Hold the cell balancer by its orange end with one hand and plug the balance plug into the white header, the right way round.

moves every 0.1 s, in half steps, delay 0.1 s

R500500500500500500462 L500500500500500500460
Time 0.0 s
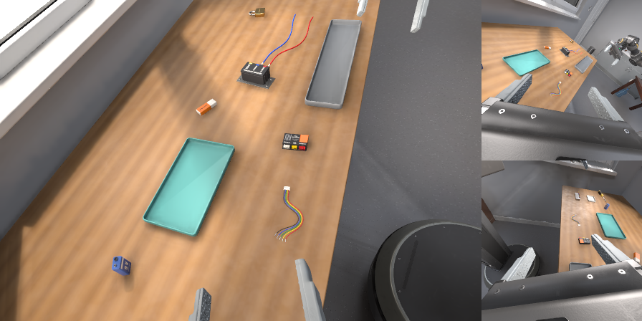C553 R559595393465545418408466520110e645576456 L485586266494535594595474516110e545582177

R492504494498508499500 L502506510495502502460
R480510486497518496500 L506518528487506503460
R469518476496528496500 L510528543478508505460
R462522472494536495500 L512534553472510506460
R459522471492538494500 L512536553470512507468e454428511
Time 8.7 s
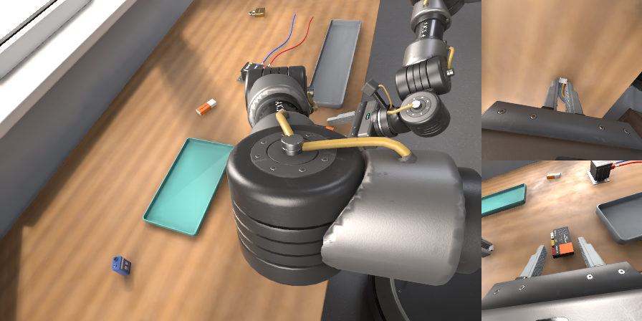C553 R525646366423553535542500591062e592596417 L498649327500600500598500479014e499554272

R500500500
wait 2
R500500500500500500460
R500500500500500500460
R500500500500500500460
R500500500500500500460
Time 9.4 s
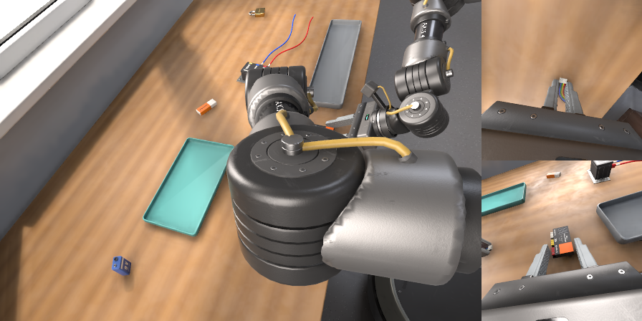C553 R525647366423553535542500591041e592596417 L498649327500600500598500479014e499554272

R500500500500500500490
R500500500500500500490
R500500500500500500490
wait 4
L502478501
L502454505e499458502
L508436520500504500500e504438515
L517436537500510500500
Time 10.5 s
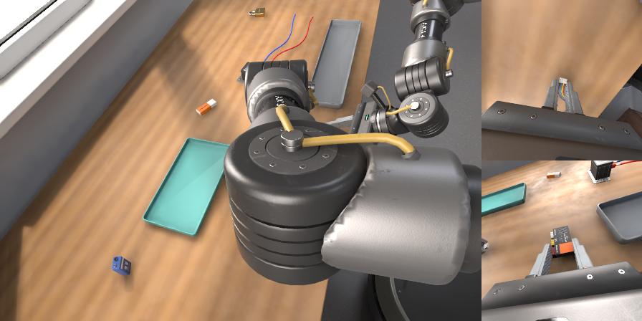C553 R525647366423553535542500591039e592596417 L498646328500600500598500479014e499551272

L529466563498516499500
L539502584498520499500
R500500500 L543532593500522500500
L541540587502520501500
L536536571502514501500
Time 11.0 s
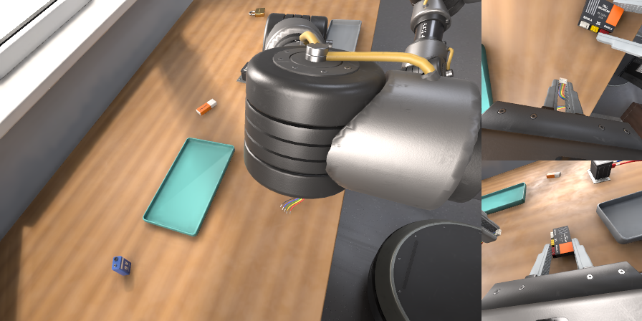C553 R525647366423553535542500591039e592596417 L505640344501600500594499466014e503546288

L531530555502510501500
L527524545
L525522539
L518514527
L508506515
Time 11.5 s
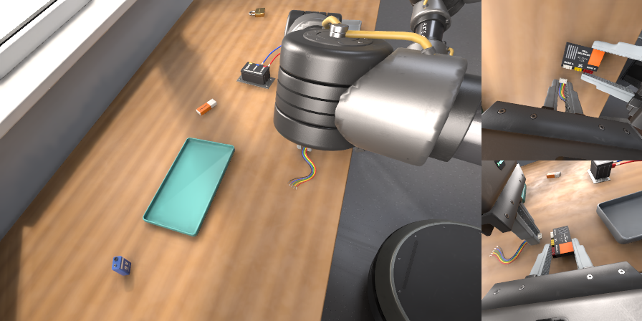C553 R525647366423553535542500591039e592596417 L513647358500600500591500459014e510552302

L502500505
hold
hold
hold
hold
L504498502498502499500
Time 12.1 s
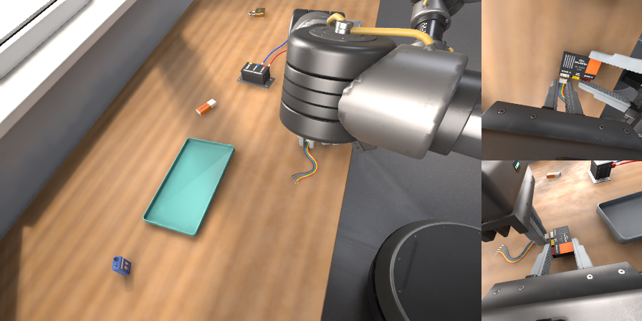C553 R525647366423553535542500591039e592596417 L514648360500600501591500459014e512553304

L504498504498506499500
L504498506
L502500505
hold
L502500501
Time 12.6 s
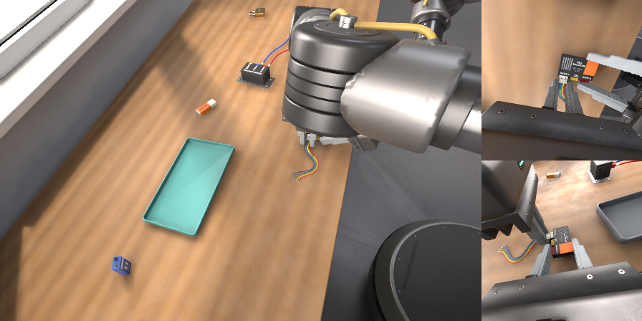C553 R525647366423553535542500591039e592596417 L515648361500600500590499457014e513553306

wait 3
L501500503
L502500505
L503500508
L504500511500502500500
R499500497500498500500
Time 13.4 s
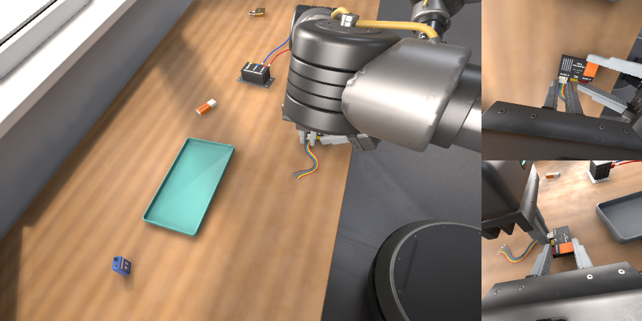C553 R525647366423553536542500591039e592596417 L515648362500600499590499457014e513553307

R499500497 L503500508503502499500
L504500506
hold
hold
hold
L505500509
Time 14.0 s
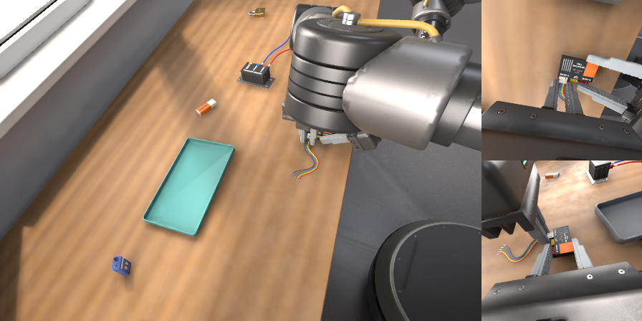C553 R525647367423553536543500590039e592596417 L515648362500600500590500456014e514553307

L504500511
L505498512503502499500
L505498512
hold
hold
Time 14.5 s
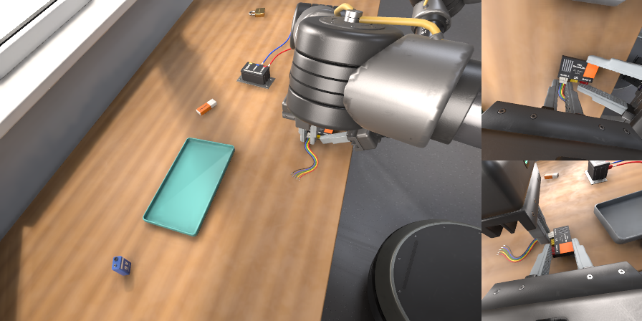C553 R526647367424553537543499590039e592596417 L515648363500600499589500455014e514553308

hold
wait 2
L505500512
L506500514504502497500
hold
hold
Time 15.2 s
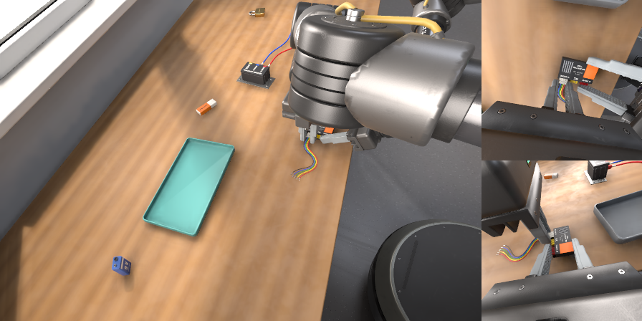C553 R526647367424553537544499590039e592597417 L515648364500600499589499455014e515553309

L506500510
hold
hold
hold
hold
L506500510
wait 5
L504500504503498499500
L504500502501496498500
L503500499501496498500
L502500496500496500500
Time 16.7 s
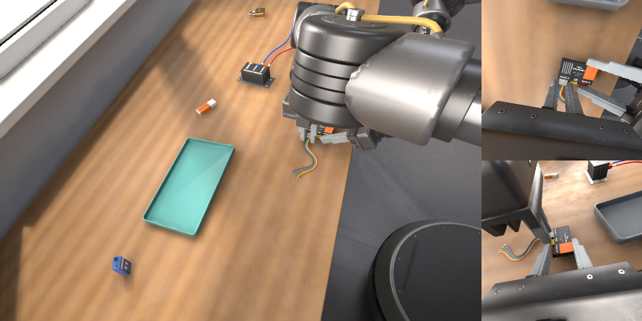C553 R526647367424553537543499590039e592596417 L515648364500600499589500455014e515553309

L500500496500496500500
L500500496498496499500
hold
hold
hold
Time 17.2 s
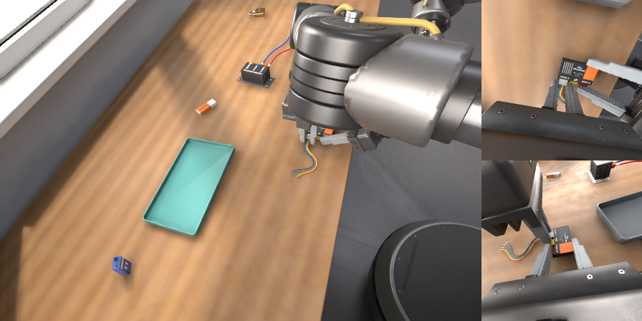C553 R525647366423553535542500591039e592596417 L515648363500600498591499458014e514553309

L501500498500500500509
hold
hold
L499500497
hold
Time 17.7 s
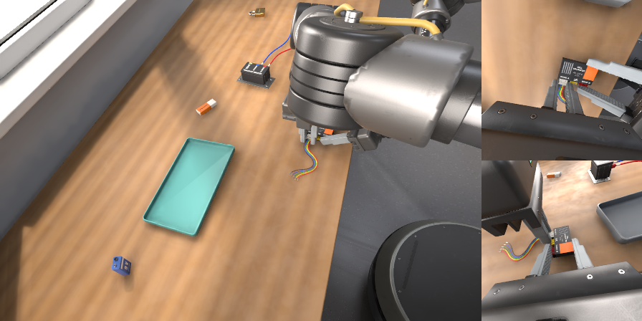C553 R525647366423553535541500591039e592596417 L515648363500600498591499459014e514553308

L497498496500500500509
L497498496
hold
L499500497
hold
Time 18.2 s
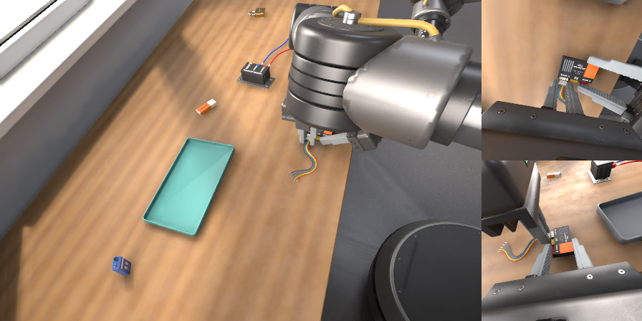C553 R525647366423553535541500591039e592596417 L514648362500600498591499459015e514553308

hold
hold
L499502497500500500490
L498504495
L498506495
L499506497
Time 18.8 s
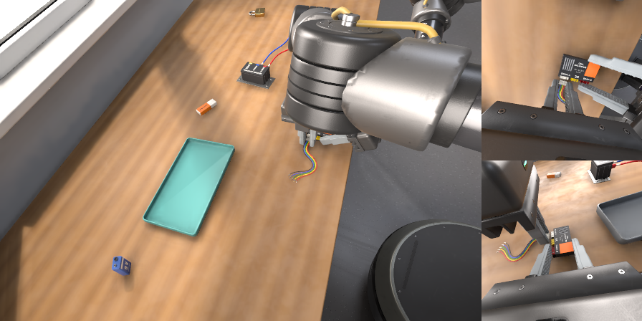C553 R525647366423553535541500591039e592596417 L514648361500600498591499459014e513553307

hold
L500502500500500500510
L502500501500500500507
hold
hold
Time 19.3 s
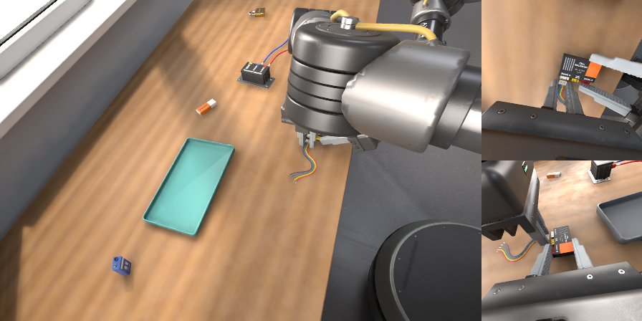C553 R525647366423553535541500591039e592596417 L514649361500600498591499459021e513554307

hold
L497500496
L496500494
hold
hold
hold
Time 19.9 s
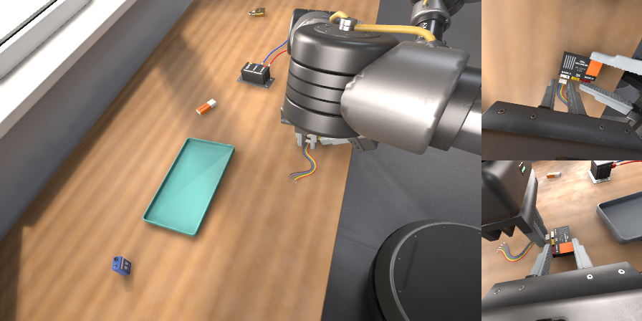C553 R525647366423553535541500591039e592596417 L514649360500600498591499458021e513554306

L499500497
L498500495500500500479
hold
hold
hold
hold
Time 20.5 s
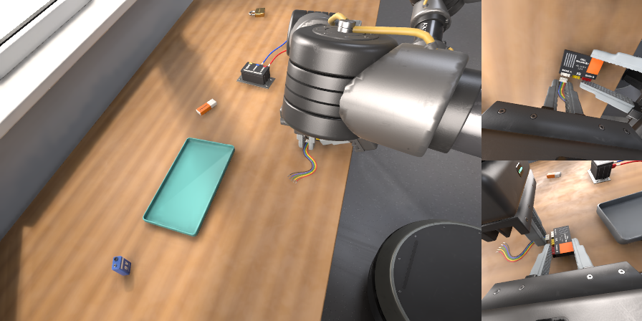C553 R525647366423553535541500591039e592596417 L513649360500600498591499459014e512553306

hold
L502498501500498500500
L502494501500496500500
L502494501500494500500
L500494500500494500500
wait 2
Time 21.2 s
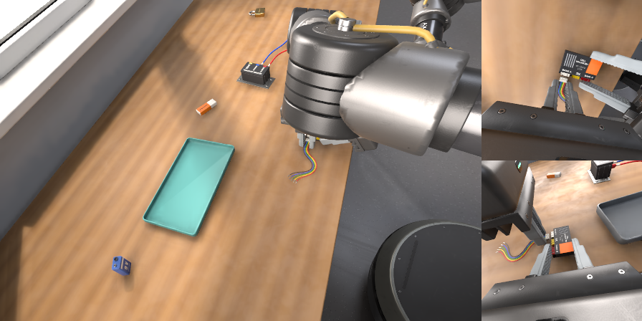C553 R525647366423553535541500591039e592596417 L514648360500600498592499461014e512553306

hold
L500502500
L500504500
L500506500
hold
L500502500
